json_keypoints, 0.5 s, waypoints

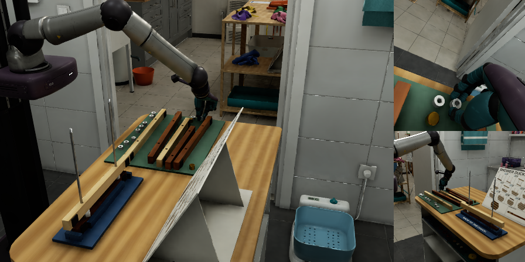R 600 281 24, -11 2 -99, 16 99 1, 12, tips 15 33 124, 24 58 126, 7 62 126, -10 40 66, -22 39 60. Base. Camera 1010 -1160 689, -26 86 -44, 96 28 0
{"arm": {"points": [614.0, 278.3, 143.3, 597.7, 265.2, 24.0, 603.0, 297.2, 24.2], "thumb": [15.2, 32.7, 124.3], "index": [23.6, 58.4, 125.6], "middle": [6.7, 61.9, 125.7], "ring": [-9.6, 39.9, 66.1], "little": [-21.7, 39.4, 59.5]}, "base": [0.0, 0.0, 0.000]}

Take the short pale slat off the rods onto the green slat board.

{"arm": {"points": [613.8, 277.5, 141.4, 598.2, 270.1, 22.3, 601.5, 289.8, 22.3], "thumb": [16.2, 46.1, 119.8], "index": [22.1, 51.6, 123.3], "middle": [5.6, 54.0, 122.3], "ring": [-9.6, 39.9, 63.1], "little": [-20.6, 39.4, 56.5]}, "base": [0.0, 0.1, 0.000]}
